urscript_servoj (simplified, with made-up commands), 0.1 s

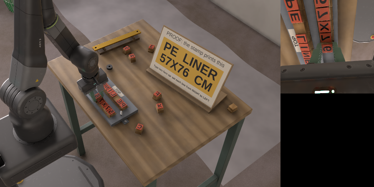R joints -11 27 132 -5 14 106, 332 -17 39, 12 0 -99, -99 0 -12, 26. Torso joints 429. Base. Camera -72 -870 1114, 39 53 -75, 81 -59 0
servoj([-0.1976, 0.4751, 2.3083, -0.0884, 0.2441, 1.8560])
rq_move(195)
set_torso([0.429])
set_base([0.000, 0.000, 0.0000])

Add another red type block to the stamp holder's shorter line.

servoj([-0.1862, 0.5112, 2.2458, -0.0320, 0.3509, 1.7896])
rq_move(225)
set_base([0.000, 0.000, 0.0003])
